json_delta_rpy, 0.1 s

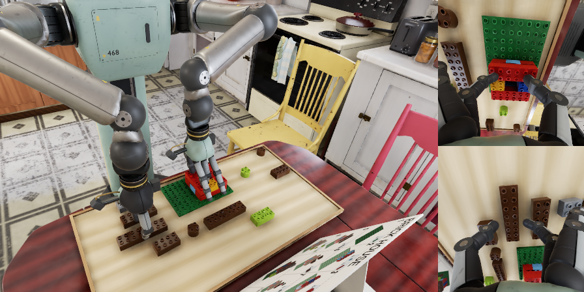R 586 -165 816, 0 0 -100, -100 1 0, 43, tips 0 -31 145, 23 99 132, 0 29 147, -23 102 129. L 517 38 838, 0 1 -100, -100 -1 0, 44, tips 0 32 144, 23 -102 129, 0 -30 146, -23 -102 129. Base. Camera 1050 -279 1411, -65 47 -60, 55 83 7

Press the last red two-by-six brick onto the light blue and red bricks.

{"left": {"position": {"x": -0.4, "y": -0.6, "z": -6.6}}}
